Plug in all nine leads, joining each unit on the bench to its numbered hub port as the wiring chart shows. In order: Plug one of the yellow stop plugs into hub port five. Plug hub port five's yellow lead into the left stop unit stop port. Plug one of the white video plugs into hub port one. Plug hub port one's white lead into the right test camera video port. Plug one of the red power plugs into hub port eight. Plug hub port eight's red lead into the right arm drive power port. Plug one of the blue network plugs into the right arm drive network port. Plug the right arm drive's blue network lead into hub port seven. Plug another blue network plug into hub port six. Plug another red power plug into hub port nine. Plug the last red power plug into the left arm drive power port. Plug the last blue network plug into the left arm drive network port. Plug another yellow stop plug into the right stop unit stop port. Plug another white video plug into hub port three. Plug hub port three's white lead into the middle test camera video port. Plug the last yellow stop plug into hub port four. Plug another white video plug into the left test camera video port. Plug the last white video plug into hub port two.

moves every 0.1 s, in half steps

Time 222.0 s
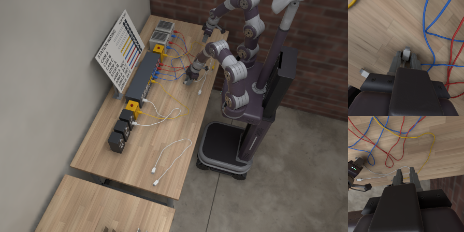C558 R550847612479598505529501596022e598740575 L522888554466594495484500599028e559776522

hold
hold
L499496498500498500472
hold
L501498497
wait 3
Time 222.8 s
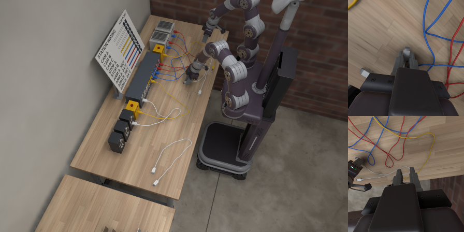C558 R550847612479598505529501596022e598740575 L521887554467594494483500599017e559776522

Re508512493 L501486497
L501472497501502502500
L495456493500504500500
L486444491500508500500
L468444478498512501500
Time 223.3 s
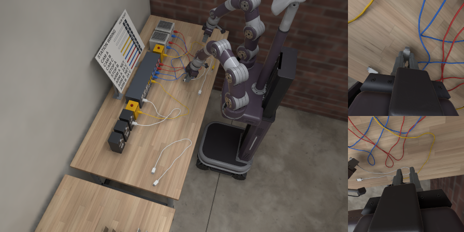C558 R550846612479598505529501596022e599741574 L520879553466594496487499599017e560770517

L446446468498514501500
L432460460500516500500
L427474456500518500500
L424482455498518501500
L424488455498516501500
